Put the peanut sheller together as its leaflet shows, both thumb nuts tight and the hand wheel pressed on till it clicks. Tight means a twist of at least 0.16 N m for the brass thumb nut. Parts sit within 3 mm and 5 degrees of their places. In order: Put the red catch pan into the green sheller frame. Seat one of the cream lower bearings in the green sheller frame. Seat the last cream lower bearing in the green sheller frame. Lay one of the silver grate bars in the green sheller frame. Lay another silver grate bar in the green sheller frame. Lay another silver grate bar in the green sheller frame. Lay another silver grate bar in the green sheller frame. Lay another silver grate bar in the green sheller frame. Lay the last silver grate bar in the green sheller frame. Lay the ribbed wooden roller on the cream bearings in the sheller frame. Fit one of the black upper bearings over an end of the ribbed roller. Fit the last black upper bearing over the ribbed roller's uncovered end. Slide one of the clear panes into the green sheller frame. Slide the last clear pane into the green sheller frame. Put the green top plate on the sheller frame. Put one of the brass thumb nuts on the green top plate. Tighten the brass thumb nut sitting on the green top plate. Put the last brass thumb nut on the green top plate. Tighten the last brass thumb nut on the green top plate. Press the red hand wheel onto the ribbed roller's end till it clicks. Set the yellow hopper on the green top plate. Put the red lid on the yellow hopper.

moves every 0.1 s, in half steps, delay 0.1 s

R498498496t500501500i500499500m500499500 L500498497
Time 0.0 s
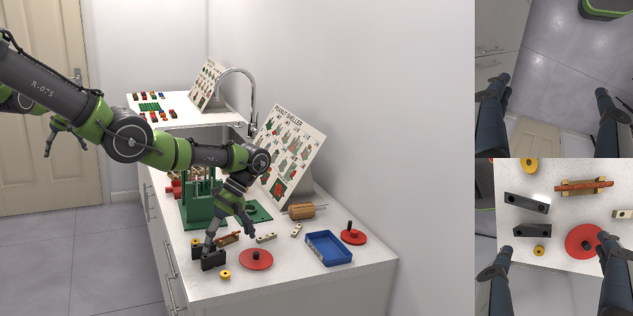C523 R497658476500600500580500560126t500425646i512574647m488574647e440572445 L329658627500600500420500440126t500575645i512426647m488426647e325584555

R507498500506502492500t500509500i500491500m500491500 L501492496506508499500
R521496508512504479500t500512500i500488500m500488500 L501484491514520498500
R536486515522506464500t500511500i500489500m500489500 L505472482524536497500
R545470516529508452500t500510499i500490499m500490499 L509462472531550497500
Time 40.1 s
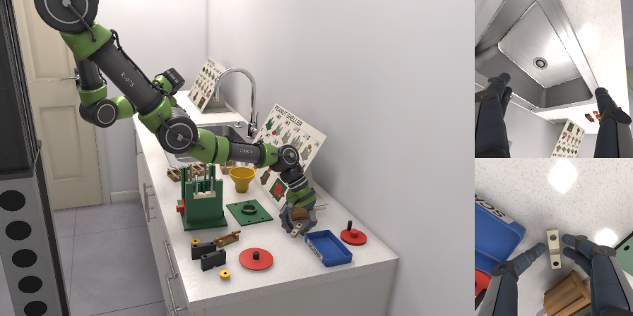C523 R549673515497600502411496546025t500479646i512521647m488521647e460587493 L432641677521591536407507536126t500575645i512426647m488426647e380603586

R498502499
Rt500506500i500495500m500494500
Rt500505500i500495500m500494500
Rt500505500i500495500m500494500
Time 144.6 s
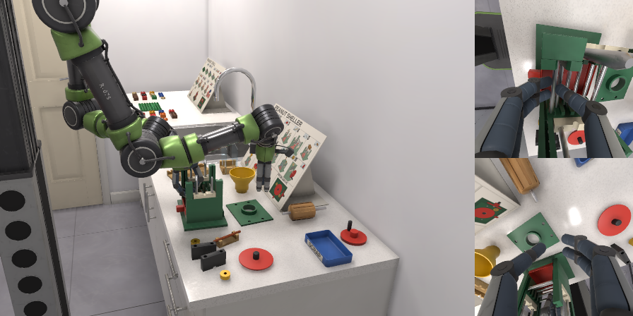C523 R522640526500600500491500400024t500479645i512520647m488520647e439598483 L464655538514599503596486525004t500510646i512489647m488489646e368604581

R529446509510486503500t500483501i500517500m500517500 Lt500500501i500501500m500501500
R557414519514480502500t500481500i500519500m500519500 Lt500502500i500498500m500498500
R580396526518476503500 Lt500503500i500497500m500497500
R597384531518474503500 Lt500503499i500496500m500496500
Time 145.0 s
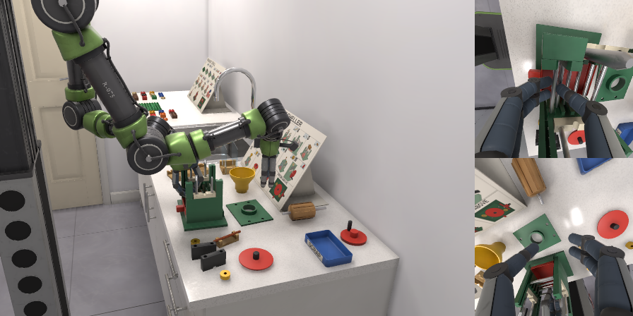C523 R526634527499600504497504400052t500465646i512534647m488534647e445596484 L464655538514599503596486525006t500512646i512489647m488488647e368604581

R607380534520472504500 L498496501m500498500
R610384537520472502500t500499500 L501476502t500502500i500499500
R606394536521472500500i500501500 L507452504501500498500
R591422530521474500500 L511420512499492489500t500501500
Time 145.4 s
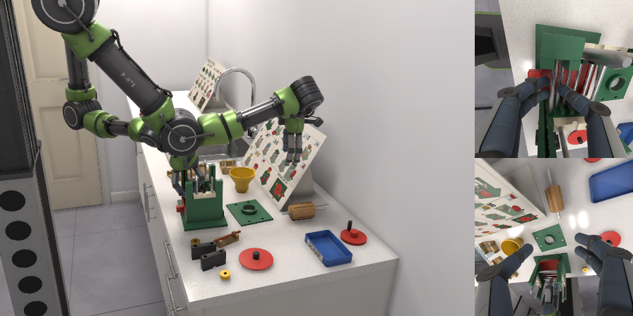C523 R546613534495599515514516402065t500458645i512540647m488540647e472578488 L464653538514599503596486525012t500515646i512485647m488486647e368604581

R570450523519476499500 L508398523499482475500
R542474515513484498500 L488384553497466455500
R519486508 L467382580494452438500
L447388607487446427500
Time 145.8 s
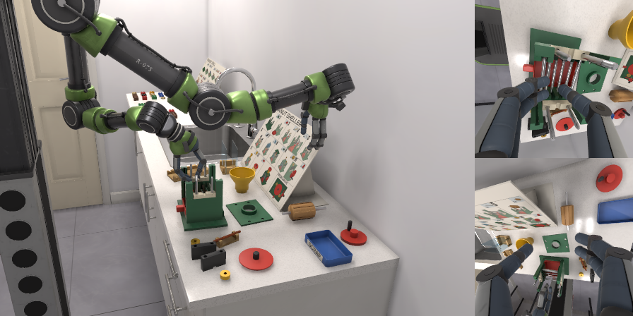C523 R557605538492597524526525407065t500458645i512541647m488541647e482567489 L465637543528596505589472536013t500516646i512485647m488486647e362603585

L436396623483448424500
L428408633480454427500
R498500501500500500500 L428416635480462433500
L428428635482472449500
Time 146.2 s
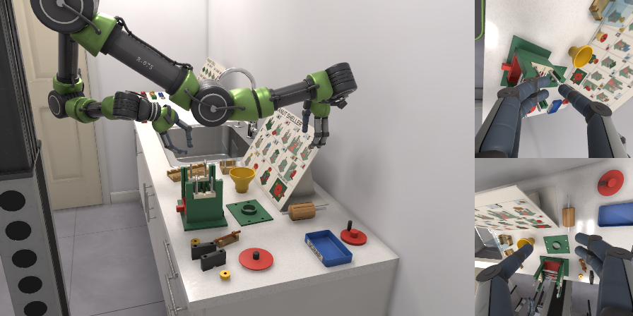C523 R557604538493597525527526407065t500458645i512541647m488541647e482566489 L456620563562578509557446562013t500516646i512485647m488486647e341595603

L429438631488482465500
R499498498 L437460611
L447478584498494491500
L467492548
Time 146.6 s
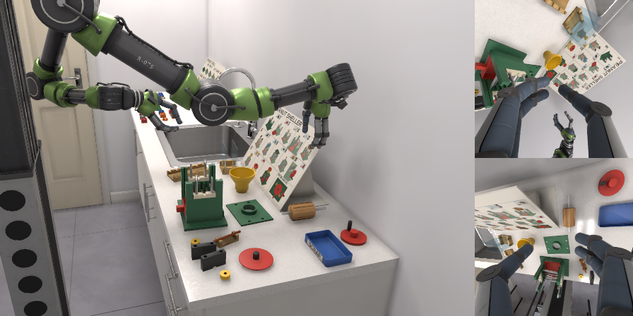C523 R558605538492597525527526407065t500458645i512541647m488541647e482566489 L447611582575565511540442571013t500516646i512485647m488486647e323585607

L483498522
hold
hold
hold
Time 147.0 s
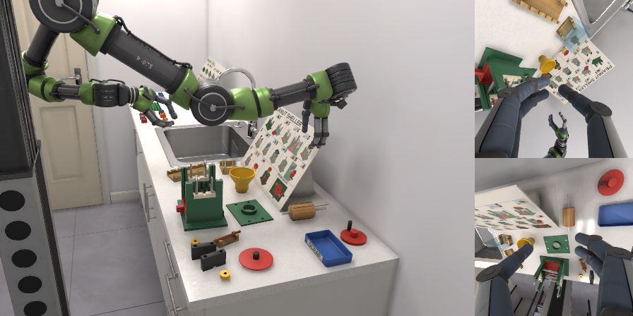C523 R557604538493597525527526407065t500458645i512541647m488541647e482566489 L443610588576564512539441571013t500516646i512485647m488486647e314580602

hold
hold
hold
R495496496 L495498496
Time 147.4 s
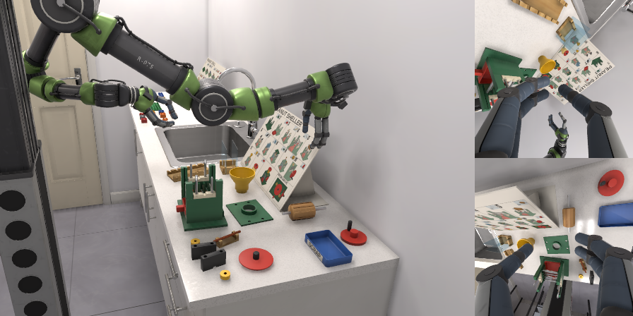C523 R557604538493597525527526407065t500458645i512541647m488541647e482566489 L443610589576564512539441571013t500516646i512485647m488486647e314580602

hold
hold
R496498499 L496500499
hold
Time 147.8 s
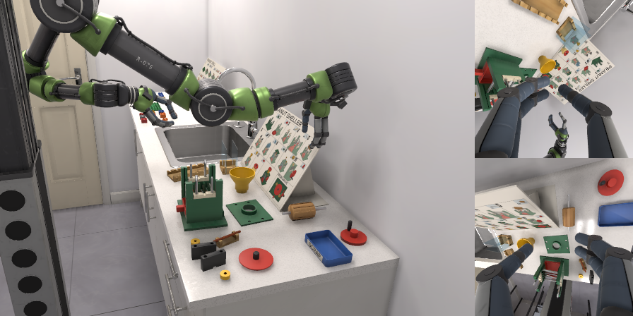C523 R557604538493597525527526407065t500458645i512541647m488541647e482566489 L443610588576564512539441571013t500516646i512485647m488486647e314579602

hold
hold
R496502499 L499502498
R499508498e502508501 L499508498e498510493
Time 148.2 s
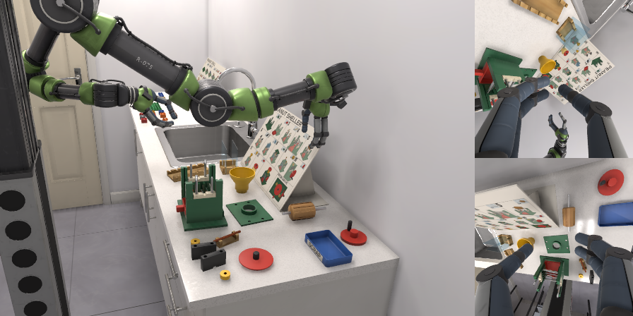C523 R557604538493597525527526407065t500458645i512541647m488541647e482566489 L442610588576564512539441571013t500516646i512485647m488486647e314579603

R499520498e502520501 L499520498e498522493
R499534498e502534501 L498534499e497538495
R498546499e502546501 L498546499e499548496
R498558499e500552500 L498558499e499554496
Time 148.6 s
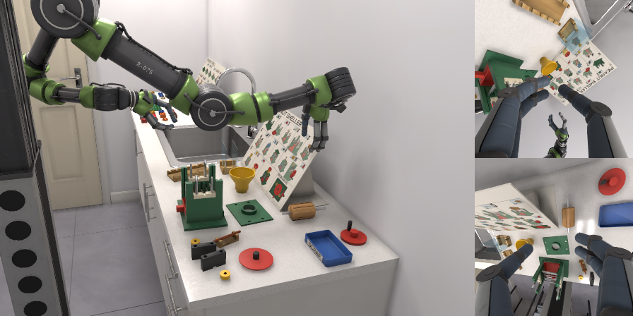C523 R557609538493597525527526407065t500458645i512541647m488541647e482571489 L443615588576564512539441571013t500516646i512485647m488486647e314584602

R498562499e500554500 L496564499e501556496
R498562499e500554500 L497564497e501556498
R496558499e500554500 L497560497e501556498
R496554499e500552500 L499556498e499556496
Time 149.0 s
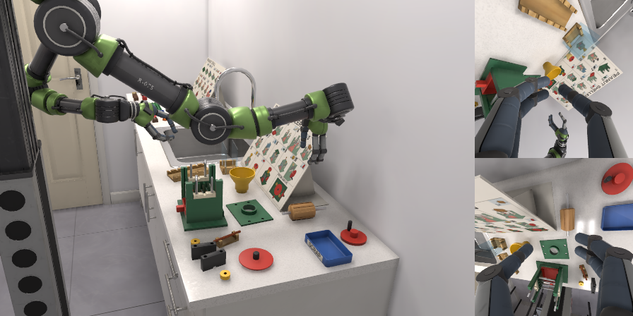C523 R557620538493597525527526407065t500458645i512541647m488541647e482580489 L443626588576564512539441571013t500516646i512485647m488486647e314593602

R496550499e502552501 L498552499e499554496
R498548499e502550501 L498548499e499554496
R498550499e502550501 L496550499e499554496
R498552499e502552501 L497554497e499554496
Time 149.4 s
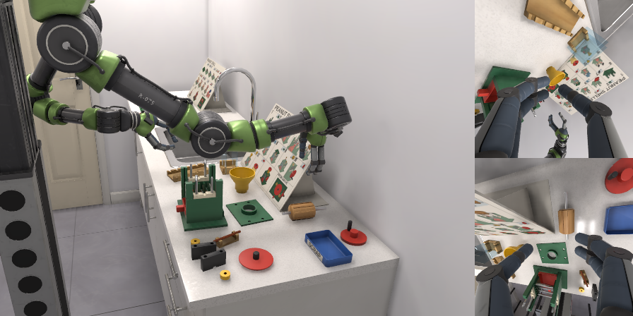C523 R557628538493597525527526407065t500458645i512541647m488541647e482589489 L443634588576564512539441571013t500516646i512485647m488486647e314602602

R499552498e502552501 L499552498e499554496
R499552498e502552501 L499552498e499554496
R499550498e502552501 L498550499e499554496
R498552499e502552501 L498554499e499554498
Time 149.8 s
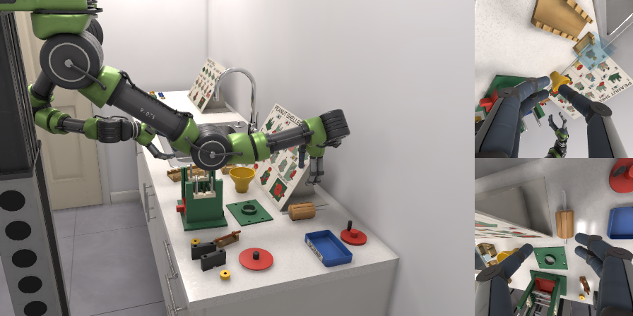C523 R557637538493597525527526407065t500458645i512541647m488541647e482598489 L443643588576564512539441571013t500516646i512485647m488486647e314611602

R498550499e502552501 L496552499e499554498
R498552499e502552501 L499552498e499556498
R498552499e502554501 L499554498e499556498
R496554499e500554500 L499554498e499556496
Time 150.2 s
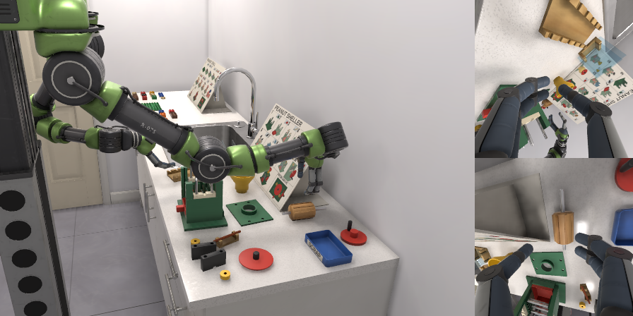C523 R557646538493597525527526407065t500458645i512541647m488541647e482607489 L443652588576564512539441571013t500516646i512485647m488486647e314620602

R496550499e500552500 L498552499e499554498
R496546499e502550501 L498546499e499552498
R498536499e504546501 L496536499e499550498
R498524499e504532501 L497524497e499538498
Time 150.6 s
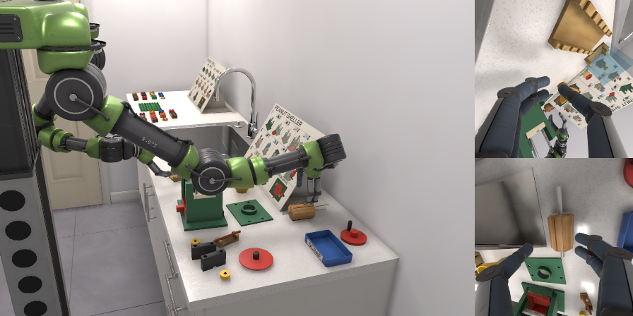C523 R557654538492597525527526407065t500458645i512541647m488541647e482616489 L443660588576564512539441571013t500516646i512485647m488486647e314628602

hold
hold
L498500499
hold
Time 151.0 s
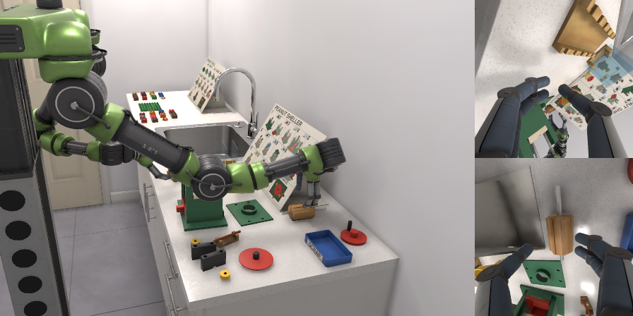C523 R557656538493597525527526407065t500458645i512541647m488541647e482618489 L442661588576564512539441571013t500516646i512485647m488486647e314631603

hold
hold
R499518498
R499536498
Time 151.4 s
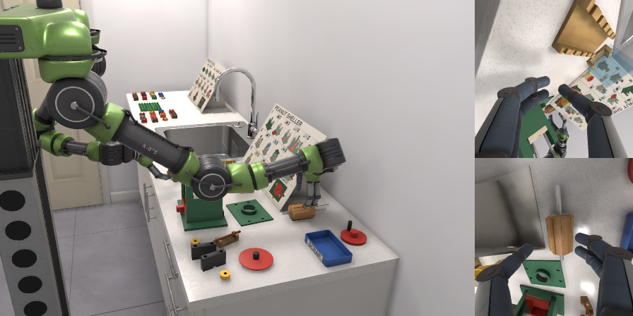C523 R557656538493597525527526407065t500458645i512541647m488541647e482618489 L442661588576564512539441571013t500516646i512485647m488486647e314631602

R497556497
R496564499
R496560499
R498546499
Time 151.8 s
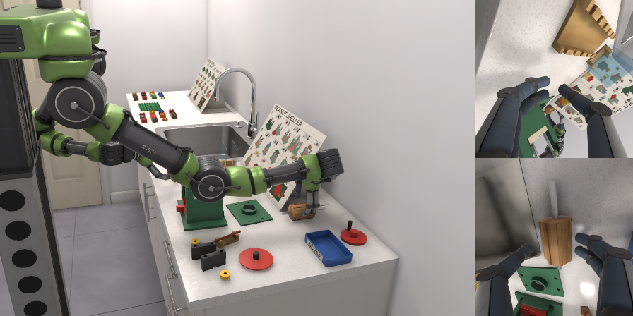C523 R557666538492597525527526407065t500458645i512541647m488541647e481619489 L442662588576564512539441571013t500516646i512485647m488486647e314631602

R498528499
hold
hold
hold
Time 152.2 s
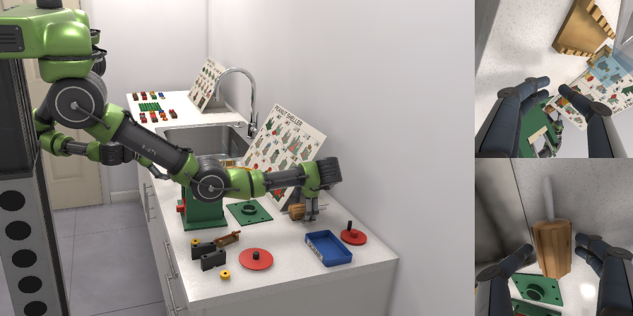C523 R557670538492597525527526407065t500458645i512541647m488541647e481619489 L442662588576564512539441571013t500516646i512485647m488486647e314631602

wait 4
R500498500
hold
hold
hold
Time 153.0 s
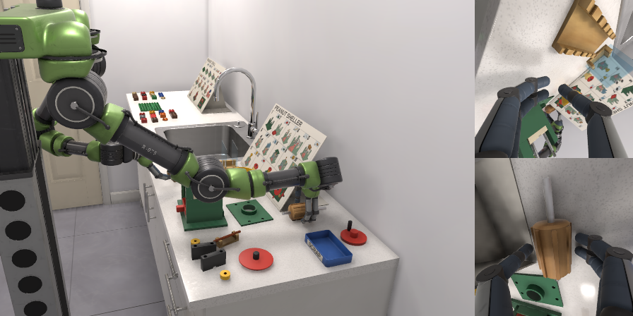C523 R557670538493597525527526407065t500458645i512541647m488541647e482619489 L442662588576564512539441571013t500516646i512485647m488486647e314631602

Rt500504500i500496500m500496500
R497500497502502501500t500505500i500495500m500495500
Rt500505500i500495500m500495500
Rt500505500i500495500m500495500
R498498499t500505500i500495500m500495500
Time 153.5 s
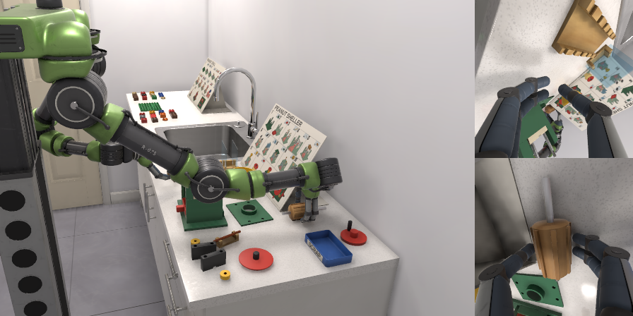C523 R557670538492596525526526407056t500463645i512536647m488535647e481619489 L442662588576564512539441571013t500516646i512485647m488486647e314631602

Rt500499500i500495500m500495500
Rt500501500i500499500m500499500
Rt500512498i500492499m500492499
Rt500523494i500485496m500485496
Rt500529490i500479494m500479494
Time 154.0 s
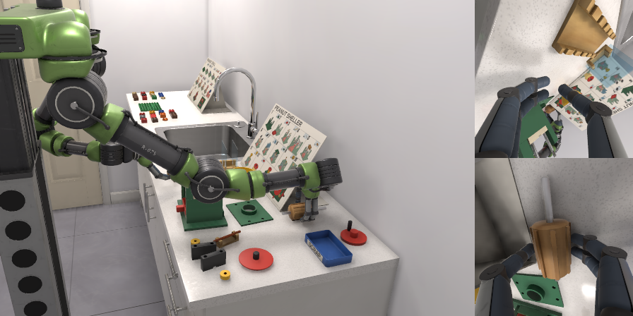C523 R557670538492596525526526407051t500465645i512533647m488534647e481619489 L442662588576564512539441571013t500516646i512485647m488486647e314631602

Rt500526492i500478494m500478494
R498494499t500524492i500477494m500476494
R498484499
R498476499
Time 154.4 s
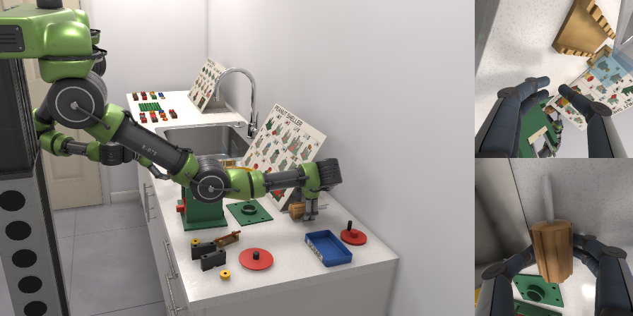C523 R557670538492596525526526407046t500470644i512532646m488532646e481619489 L443662588576564512539441571013t500516646i512485647m488486647e314631602

R496476499
hold
hold
R499494498
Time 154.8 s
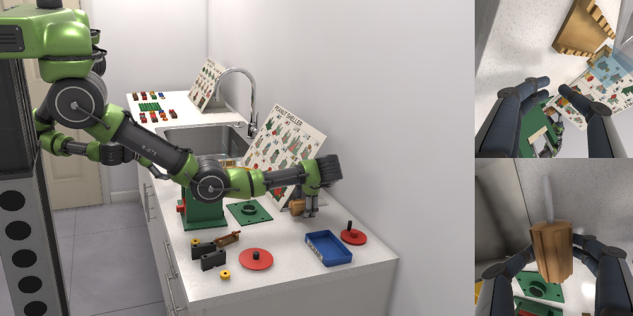C523 R557667538492596525526526407046t500470644i512532646m488532646e481619489 L442662588576564512539441571013t500516646i512485647m488486647e314631602

hold
hold
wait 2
R498490499e502490501 L499492498e499494496
R498478499e502478501 L499480498e499482496
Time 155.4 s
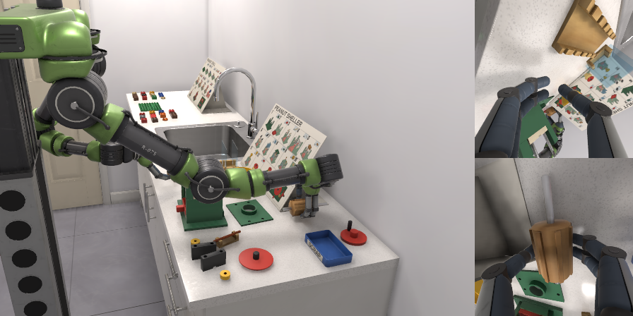C523 R557667538492596525526526407046t500470644i512532646m488532646e481619489 L443661588576564512539441571013t500516646i512485647m488486647e314631602

R498462499e502462501 L499464498e499464496
R498446499e502450501 L496448499e499452496
R496432499e502444501 L496434499e499446498
R496430499e502442501 L496432499e499446498
